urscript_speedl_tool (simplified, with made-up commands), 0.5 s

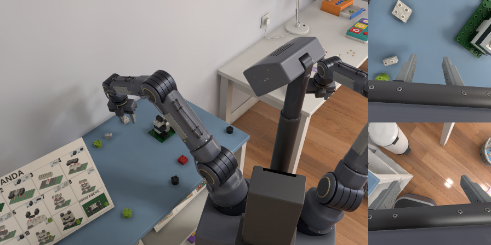R 490 974 1182, -1 92 39, 100 1 2, 110. L -282 1090 1199, 10 98 15, 97 -6 -26, 46. Base. Camera 1193, -2 68 73, 100 3 0

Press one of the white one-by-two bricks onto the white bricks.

right: speedl(in_tool([0.000, -0.001, 0.000, 0.00, 0.00, 0.00]), a=5)
right: rq_move(1)
left: speedl(in_tool([-0.064, -0.169, 0.054, 0.14, -0.28, -0.65]), a=5)
left: rq_move(141)
set_base([0.000, 0.000, 0.000])
